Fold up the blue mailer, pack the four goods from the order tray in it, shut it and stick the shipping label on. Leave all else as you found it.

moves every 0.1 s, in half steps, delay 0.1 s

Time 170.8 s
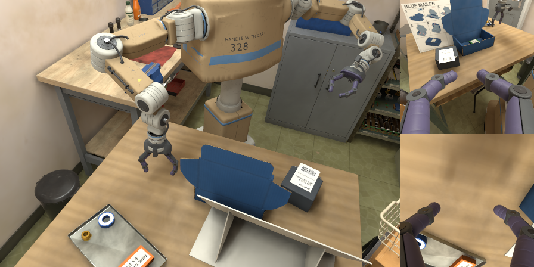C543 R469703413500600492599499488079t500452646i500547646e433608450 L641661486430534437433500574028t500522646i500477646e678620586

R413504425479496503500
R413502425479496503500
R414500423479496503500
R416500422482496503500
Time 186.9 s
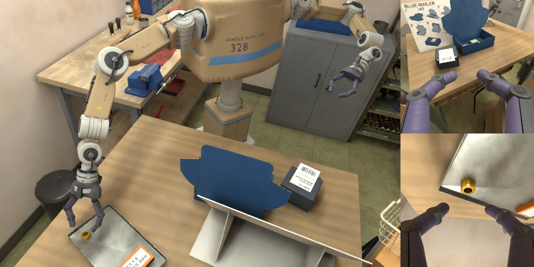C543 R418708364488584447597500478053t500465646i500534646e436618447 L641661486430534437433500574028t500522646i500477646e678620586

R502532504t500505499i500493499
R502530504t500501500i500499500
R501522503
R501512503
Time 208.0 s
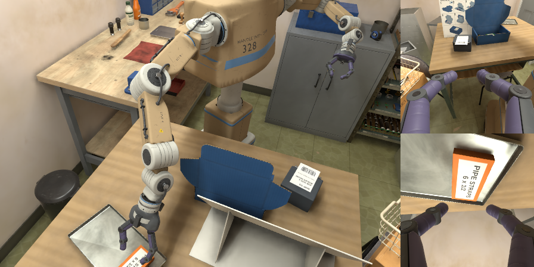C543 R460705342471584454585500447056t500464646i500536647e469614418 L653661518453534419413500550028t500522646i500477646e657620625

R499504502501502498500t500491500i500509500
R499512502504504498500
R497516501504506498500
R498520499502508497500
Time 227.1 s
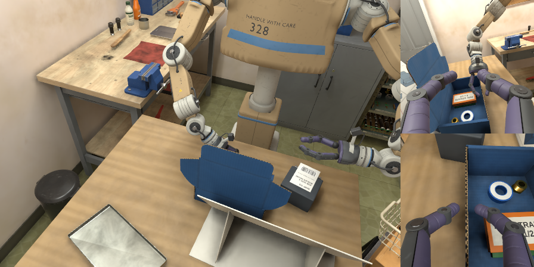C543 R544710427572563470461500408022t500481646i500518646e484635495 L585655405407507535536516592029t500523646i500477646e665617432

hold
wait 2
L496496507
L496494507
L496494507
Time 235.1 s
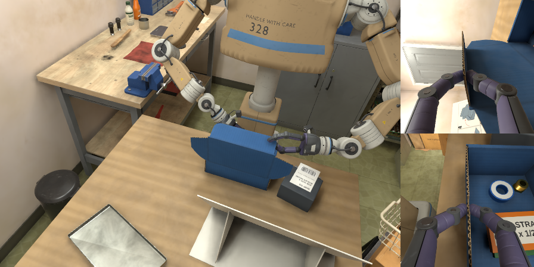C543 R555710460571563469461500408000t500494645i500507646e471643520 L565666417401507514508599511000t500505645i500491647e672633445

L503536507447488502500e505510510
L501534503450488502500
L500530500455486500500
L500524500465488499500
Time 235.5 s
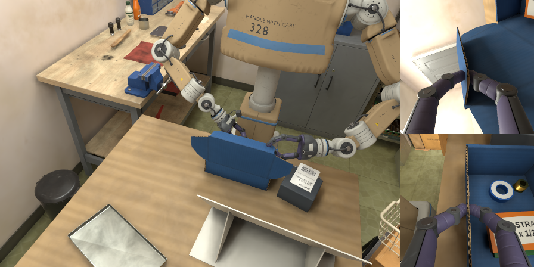C543 R555710460571563469461500408000t500494645i500507646e471643520 L565673418400507503505595470000t500505645i500491646e673635448

L500516500477490500500
L501510503489494498500
L501506503
hold
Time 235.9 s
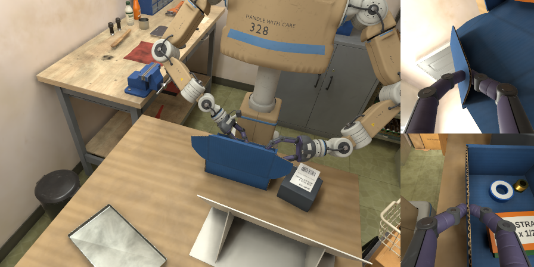C543 R555710460571563469461500408000t500494645i500507646e471643520 L564675417400506497507589456000t500506645i500491646e673637450

hold
Rt500510495i500482491 L501500506506500499500t500490495i500520490
Rt500504498i500494497 L505496508511502497500t500497498i500507497
R501496503t500499500i500501500 L507490511520504498500t500501500i500499500
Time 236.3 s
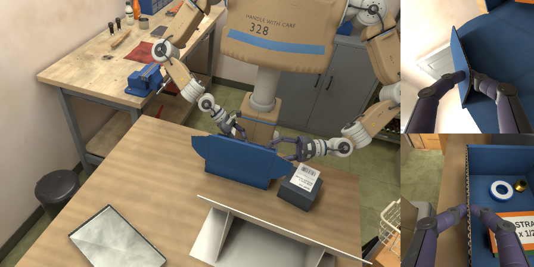C543 R555710460571563469461500408000t500493645i500507646e471643520 L565675418400506498507590458000t500506646i500491646e673637450

Rt500497500i500503500 L509484512527506498500t500503500i500497500
R501496503t500495500i500504500 L511478512532508498500t500505500i500495500
R499494502t500483500i500515500 L511474512532508498500t500516500i500487499
R493484503499502497500t500486500 L519474507534506498500i500487499
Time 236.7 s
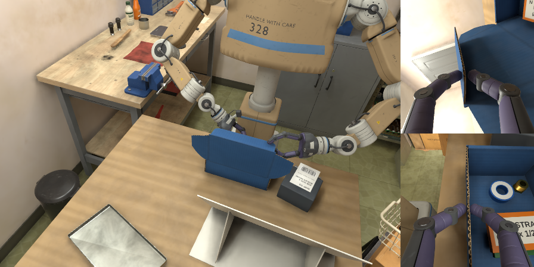C543 R555710460572563469461500408004t500490645i500511646e471643520 L566673420400507503506596473007t500509646i500486647e676635449

R487468506497506493500t500490500i500510500e477486514 L526476504534504498500i500488498
R472450511494510487500 L535478501535504496500
R453436511492512483500 L539480498538502495500i500499500
R433438510490510482500 L545486492546498493500i500504501
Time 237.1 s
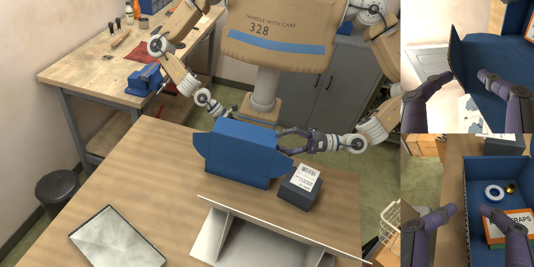C543 R550702461574557464456500410030t500477646i500523646e466640524 L573668420401509509509600501035t500523646i500471646e680632449

R413446507490508482500 L550494488556496490500i500506501
R402458505492506486500 L553502483561494489500
R395464503492506486500 L555508480565492486500
R396468504492504486500 L552510481567492487500
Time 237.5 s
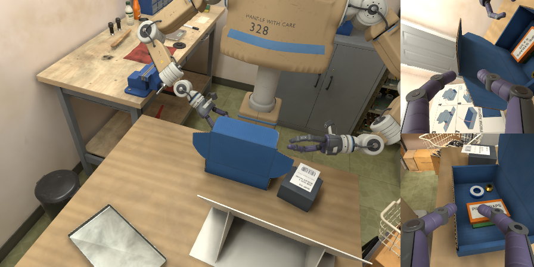C543 R532691462577547456451500413030t500476646i500523646e455632536 L584668417401513509515589542030t500523646i500476647e686628451

R392466504492504486500 L549512481569490487500
R396466497492506486500 L532514480569488487500
R407468487491506488500 L511514479568488488500
R419468464491506488500 L498516477570486489500
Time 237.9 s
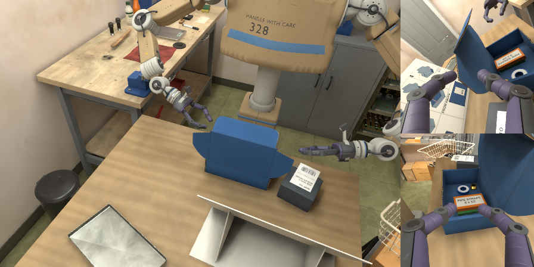C543 R510684461579537451447500415031t500476646i500523646e450624543 L592671412402518509518555582029t500523646i500477646e687627451

R435470438492504486500 L488516478567486490500
R453472424492504486500 L487514480557488491500
R462474420491506488500 L489512484547488492500
R472480438492506490500 L495506492531492496500
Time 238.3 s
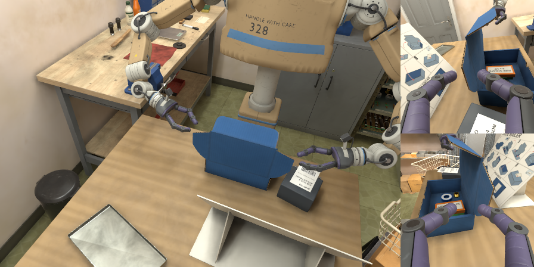C543 R497678448581526447445500417031t500476646i500523646e450624536 L590675407402520509511511599029t500523646i500477646e680630448

R482486461494504494500 L500500500514496500500
R492490483 L501496503
hold
hold
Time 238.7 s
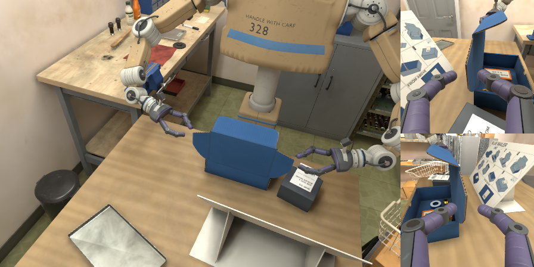C543 R493676440580521444443500418031t500476646i500523646e453626528 L589676406402520508508500600029t500523646i500477646e679631447

hold
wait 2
R503498502 L502498501
hold
R503498502
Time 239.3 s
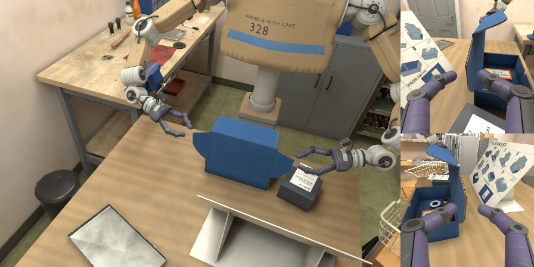C543 R493676440580521444443500418031t500476646i500523646e453626528 L589676406402520508508500600029t500523646i500477646e678631447

R503498502 L501496503501500498500
hold
hold
R507498500t500504500i500495500 L493500503t500496500i500505500
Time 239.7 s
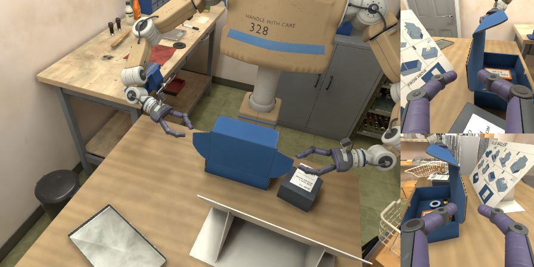C543 R493676440580521444443500418031t500476646i500523646e453626528 L589676405403521508508500600029t500523646i500477646e678630447

R517500496 L485500505
R527502491t500504500 L476502509i500505500
R532504490500502500500t500504500i500495500 L468504510t500496501i500505500
R530504490t500504500i500496500e505506492 L470504510i500505500
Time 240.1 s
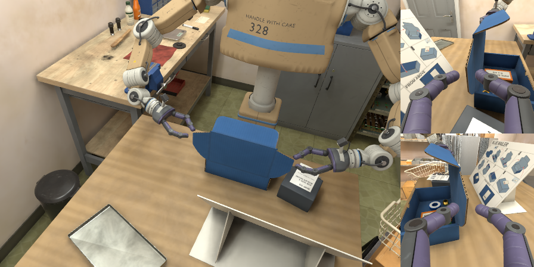C543 R497677438580521444443500418023t500480646i500519646e454627527 L586676406403521508509500600021t500520645i500481647e677631447

R521502492500502500500t500504500i500495500 L478502510t500496500i500505500e489504495
R513498498500504500500t500504500i500495500 L489500507500498500500t500494500i500505500
R505498503500506500500t500504500i500495500 L497498505499496502500t500494500i500505500
R502496504t500504500i500495500 L501498506500494500500t500495500i500505500
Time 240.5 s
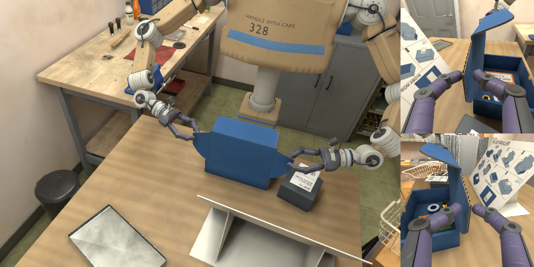C543 R501678436580521443442500419014t500484646i500515646e455628526 L581677407403521508508500600013t500516646i500486647e675633447

R504496505500506500500t500504500i500495500 L503496507498494499500t500495500i500505500
R505498508500510500500t500504500i500495500 L502498508498490499500t500495500i500505500
R506498513500516500500t500504500i500495500 L503498514500484500500t500495500i500505500
R511498521500526500500t500504500i500499500 L503498521500474500500t500495497i500509495
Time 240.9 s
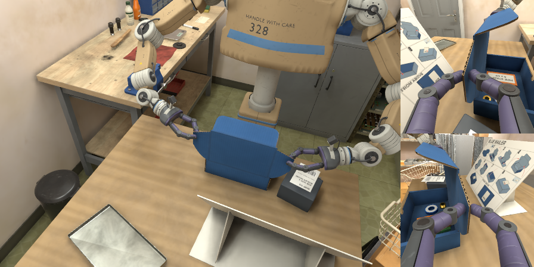C543 R502678437576521439437500422003t500490646i500509647e454629530 L581678408402521503503500600001t500509646i500491647e678635450

R516498527497536501500t500503499i500494497 L504498528499464502500t500490494i500519490
R522498530497540501500t500508496i500484492 L504498535499460502500t500486492i500525485
R527498533498540499500t500512493i500475486 L501500540499460502500
R534500536498542499500t500512493i500475486 L495502549499460502500
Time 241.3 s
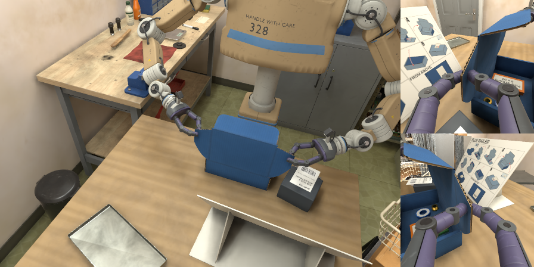C543 R504678441560521423421499439000t500493645i500509647e455632544 L582678412404521480480500598000t500507645i500492647e686640464

R548504537498542499500t500512494i500474486 L487504558499458502500i500524487
R566510538501540498500t500511495 L476510572502458501500
R575518539503540499500i500476487 L468520579503460499500
R575532535506536501500i500477488 L467532576503464495500e441544607
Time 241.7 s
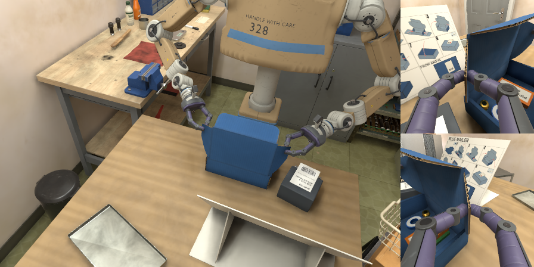C543 R510678447537521410408499462000t500494644i500508646e463640557 L581678421413521456455501589000t500506645i500492646e687647484

R573544531508532503500 L467544572504468493500
R556560530511520502500t500515492 L478562562507480493500
R541572533511508502500 L488576554508494491500t500484491
R526568526509500501500e527512502 L495570539508502491500
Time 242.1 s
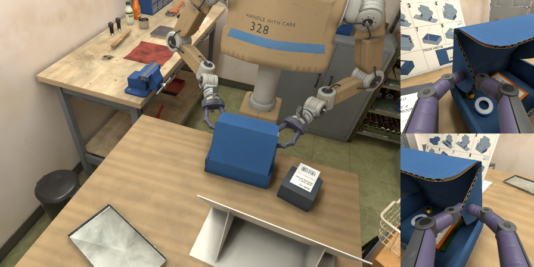C543 R524687456512526404401500487001t500490646i500508645e483651564 L577687437429525435432500574001t500508646i500491646e675654505

R516552517507496500500 L497552524
R512532507 L494534513504506498500
R511516502503494499500 L493518507
L492508505
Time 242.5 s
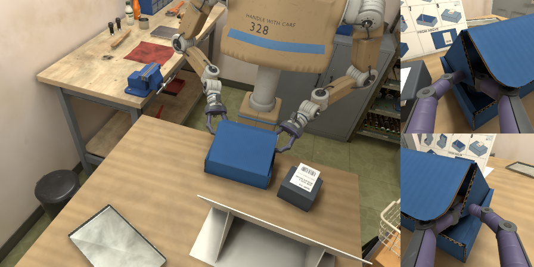C543 R526699461510530405401500489001t500491646i500508646e487653565 L577698442431530434432501573001t500508646i500490646e673655509

R507502500 L492504505
L492504505
hold
R508500498
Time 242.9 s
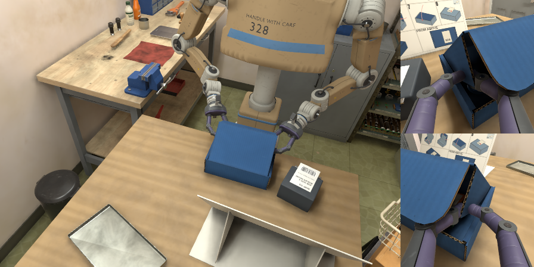C543 R526700461511531405401500488001t500491646i500508646e487653565 L578699442430530435432501573001t500508646i500490646e673655509

hold
Rt500515492 Lt500488494i500520491
Rt500507495i500487493 Lt500496498i500507497
Rt500490499i500507500 Lt500501500i500499500
Rt500479500i500522501 Lt500503500i500497500
Rt500478501i500525502 L496500502t500505500i500495500
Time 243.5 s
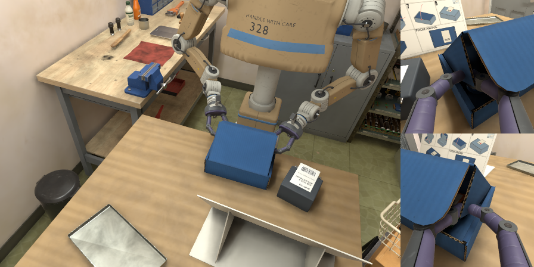C543 R527700461511531406401500488004t500489645i500509645e487653565 L577699442430530435432501573003t500509646i500489646e673655509

Ri500524501 Lt500512500i500490500
Rt500494500 Lt500510500i500490500
Ri500503500 Li500494500
Ri500497500 Lt500502500i500499500
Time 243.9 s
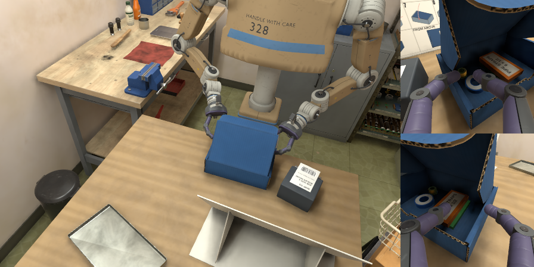C543 R527700461513531406401500487049t500468646i500533647e487653565 L577700443429531436433500574018t500517646i500482646e673655508

Li500502500
hold
R501498503 L502498501
R499496506 L504496505
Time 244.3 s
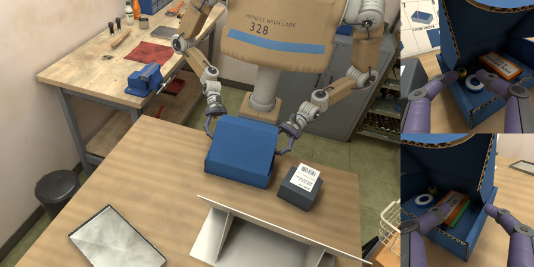C543 R527700461513531406401500487049t500467646i500533647e487653565 L577700443429531436433500575025t500521646i500479646e673655508

R498492515 L510494511
R496488526 L520488517
R489478540502494501500 L536478522501506498500
R479468548503486502500 L551468520502514497500
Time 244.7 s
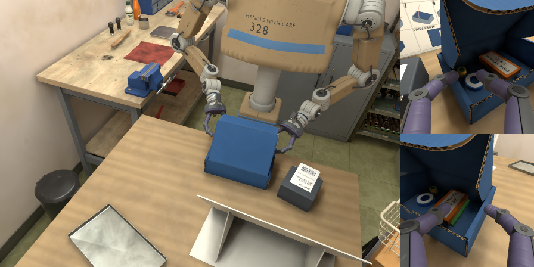C543 R527699463513531406401500487049t500467646i500532647e486652567 L578699444429531437433500575024t500521646i500480646e675654509

R464454546503476502500 L562456510501522494500
R453446537502468504500 L563452497496530491500
R458444519500460507500 L550458484484532483500
R471448501497456512500 L534468472473530476500
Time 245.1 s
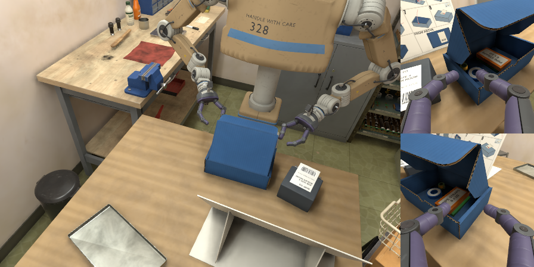C543 R521691473524534409403499474049t500467646i500532647e468638571 L589692447423534446443502582024t500521646i500480646e693643502

R477450491493454515500 L525476464461526471500
R484452483491454515500 L519484462455524470500
R487452480489454517500 L516486463452524470500
R489452479489456517500 L518488464452526470500
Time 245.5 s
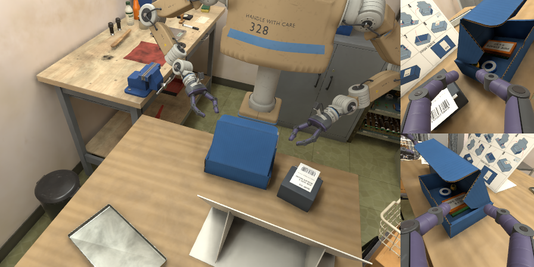C543 R515680472551535421419487442049t500467646i500532647e452623565 L596686440420539454467535588024t500521646i500480646e701636491

R500450474492458516500 L527496472454528472500
R516450467496462514500 L538504481459530475500
R538448458502468513500 L552516492462536479500
R559450450505476510500 L562528499461542480500
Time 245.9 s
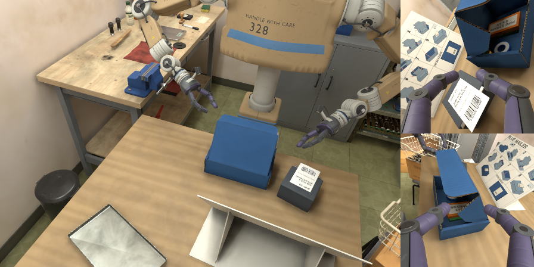C543 R515671468566538435439476424049t500467646i500532647e447616557 L601685434419540457491564576024t500521646i500480646e704630484

R571464445507484507500 L564536502466542483500
R575480443507488504500 L557542503469538485500
R575492443505492503500e532540402 L538552500479526489500
R573498447505494503500 L518560497486516492500
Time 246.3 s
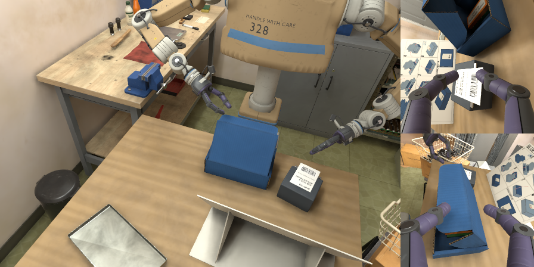C543 R530663456573545449454476414049t500467646i500532647e450625539 L614693434414542472524583551024t500521646i500480646e707623479

R555500464504496500500 L504548498493508496500
R535500477503498499500 L498532499
R515498491 L499514502
hold
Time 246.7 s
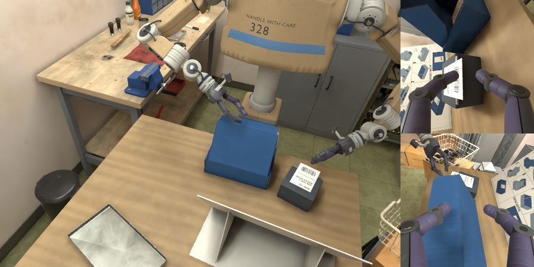C543 R542664447575546453458479412049t500467646i500532647e457631524 L617703433413543476530585543024t500521646i500480646e703629478

R500498504 L498498503
hold
hold
hold
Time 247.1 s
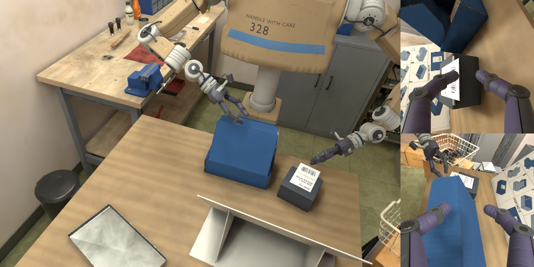C543 R543664446575547453458479412049t500467646i500532647e458631523 L617705433413543476530585543024t500521646i500480646e703630478

R498498503 L499496502
R495498504
hold
L499498502
hold
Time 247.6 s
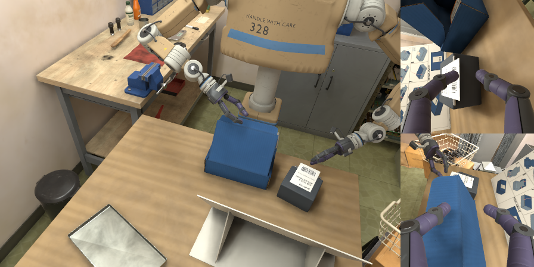C543 R543664446575547453458479412049t500467646i500532647e457631524 L617704433413543476530585543024t500521646i500480646e703629478

hold
R501506506
R502514508502500501500
R502526513503500499500
R501538517
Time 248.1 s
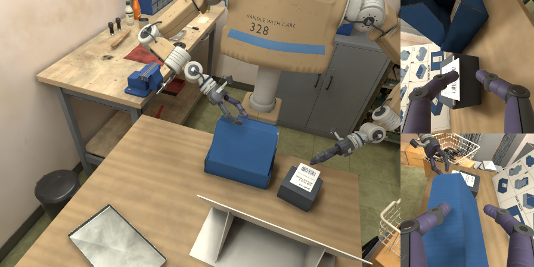C543 R543665447575547453458479412049t500467646i500532647e458631524 L617705433413543476530585543024t500521646i500480646e703630478

R501544517501500498500
R502544515
R501544517493496503500
R502540520488492509500
